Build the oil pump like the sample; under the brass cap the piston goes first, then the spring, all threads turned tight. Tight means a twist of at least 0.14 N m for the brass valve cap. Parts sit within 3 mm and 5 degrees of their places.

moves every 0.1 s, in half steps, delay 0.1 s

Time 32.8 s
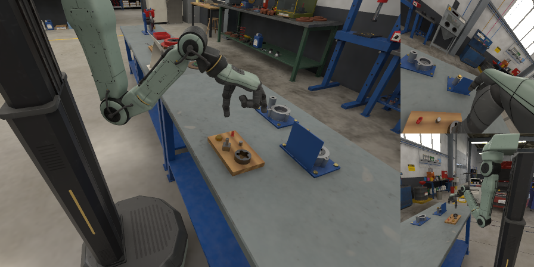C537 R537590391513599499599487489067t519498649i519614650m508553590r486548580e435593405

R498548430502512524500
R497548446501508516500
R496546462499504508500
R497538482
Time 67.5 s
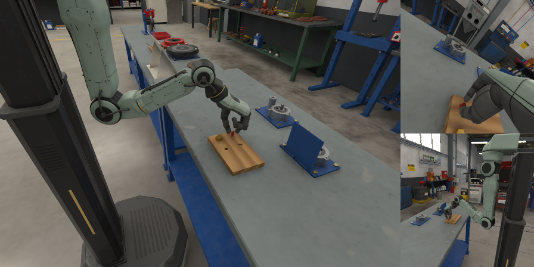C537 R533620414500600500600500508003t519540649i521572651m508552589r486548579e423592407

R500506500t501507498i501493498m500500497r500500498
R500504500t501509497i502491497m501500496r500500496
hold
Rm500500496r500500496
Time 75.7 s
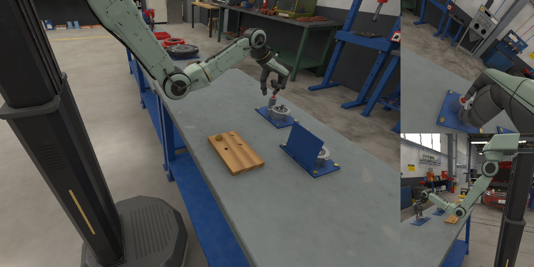C537 R580605469501600500599499515014t519533649i520579650m508552589r486549580e477579427

R500520500
R500518500
R500514500
R500510498i499501501
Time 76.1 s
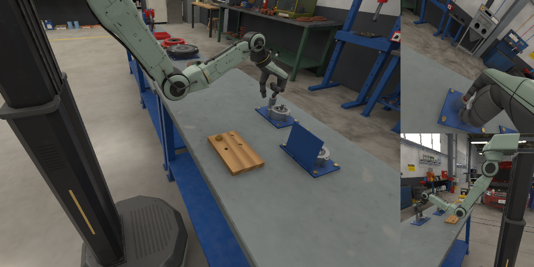C537 R580609469501600500599499515014t519533649i521579650m508552589r486549580e476579427

hold
Ri499501501
R500504500
R500502500t500499500i500502500
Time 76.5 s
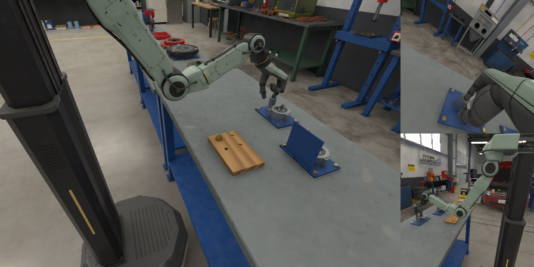C537 R580609469501600500599499515014t519533649i520579651m508552589r486549580e476580427

R498486498t500496500i499506500
R494470494500500500500t500492500i499511499
R477458477502498494500t500490500i499511499
R457460455505496488500t500490500i500509500
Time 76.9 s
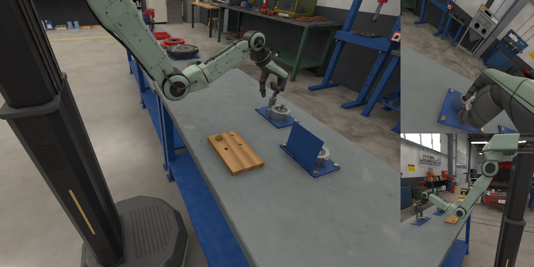C537 R579605468501600500599499516023t519527649i520587650m508552589r486549580e474581426

R440470440507496480500i500504500
R432480434510494475500
R430490433508492472500
R434494434506494472500
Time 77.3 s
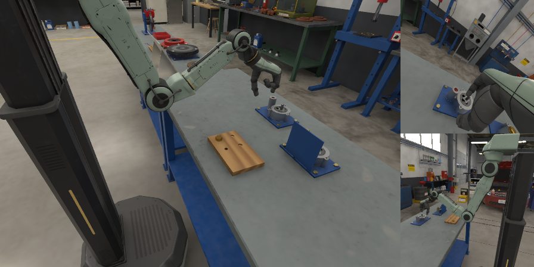C537 R568599457515599506597484519034t519520649i520593650m507552589r486549580e460588418

R432498434504494474500
R428500429502492476500
R426500427497490484500
R426500427492492499500
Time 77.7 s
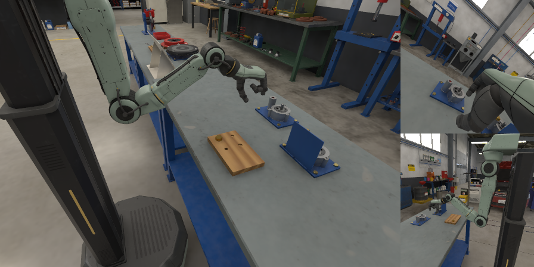C537 R552597440536593510590463524034t519519649i520593650m507552589r486549580e427593406

R432502428489492513500
R434506428487492523500
R436510428488492529500
R436512428490492533500
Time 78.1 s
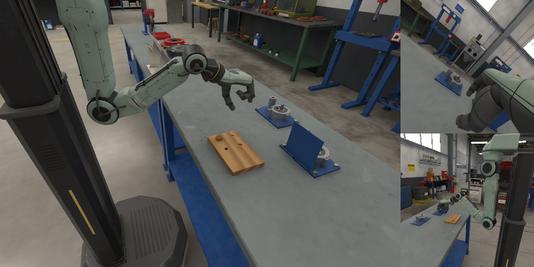C537 R536598424526597505591474532034t519519649i520593650m507552589r486549580e420592407

R438518432492492532500
R442526436494494528500
R453536447495494522500
R468544464497496514500
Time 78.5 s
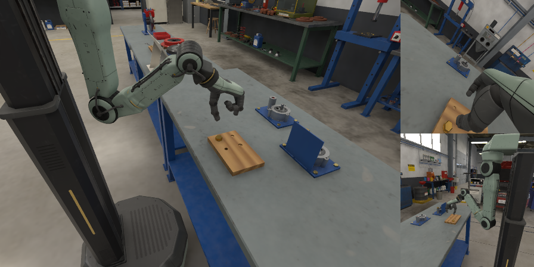C537 R522603410505600501592495538034t519519649i520593650m507552589r486549580e421592409

R481544481499500508500
R491538491
R498524498498500502500
R500510500
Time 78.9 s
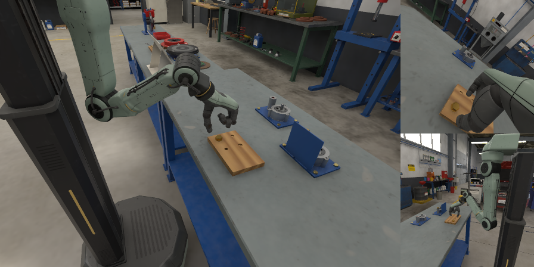C537 R518612406500600501592500539034t519519649i520593650m507552589r486549580e418592410

hold
hold
R502510504t500504500i500499500
R503518508t500507500i500495500
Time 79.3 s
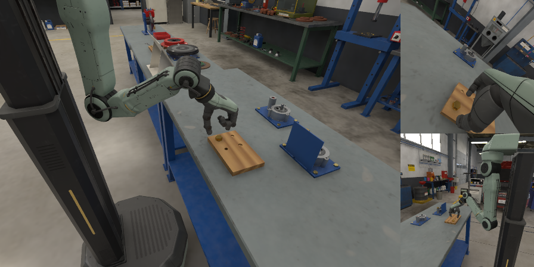C537 R518612406500600500592500539034t519519649i520593650m507552589r486549580e417592410

R503524510t500510500i500492500
R505528510t500511500i500489500
R503528508t500511500i501489500
R502524504t500510500i501488500
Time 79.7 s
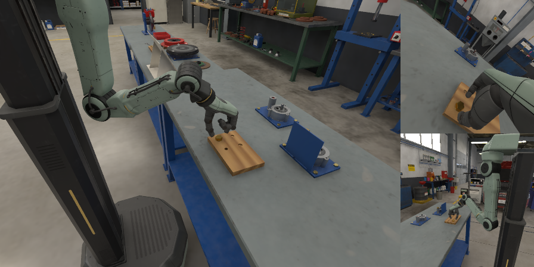C537 R519618408500600500592500539019t519531649i520584650m507552589r486549580e415592410

R500516502t500500499i500498500
R500512500t500504499i500494499m500500499r500500498
R500510500t500498500i500498500m500500501r500499500
R500508500t500499500i500499500r500499500
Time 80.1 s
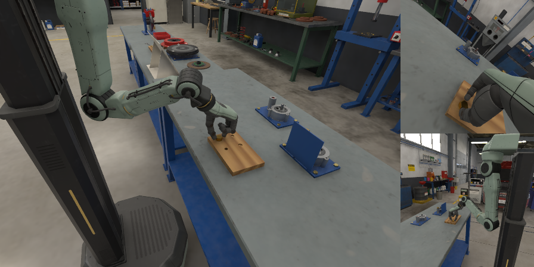C537 R519622408500600500592500539009t519536648i521576650m508552589r486549579e414591410

R500506500t501503499i501496499m500500499r500500499
Rt501509497i501491497m500500496r500500496
Rt501512497i501490497
Rm500500496r500500496
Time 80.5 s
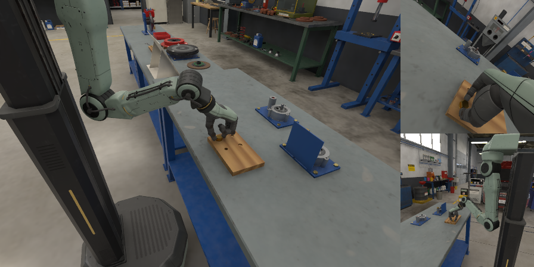C537 R519623408500600500592500539008t520536648i521575649m508552587r486548577e414591411

Ri502490498m500500496r500500497
Rr500500497
Rm500500496r500501497
hold
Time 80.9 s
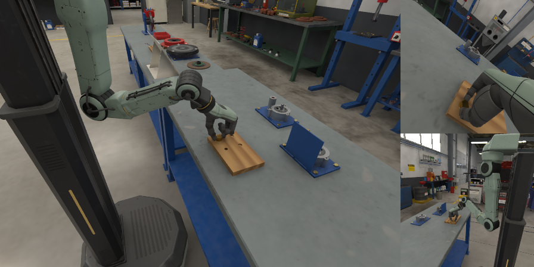C537 R519622408500600500592500539008t519537648i522575650m508552583r486548573e414591411

Ri501490497m500500496r500501497
hold
R500498500m500500497r500501497
R500484500m500501497
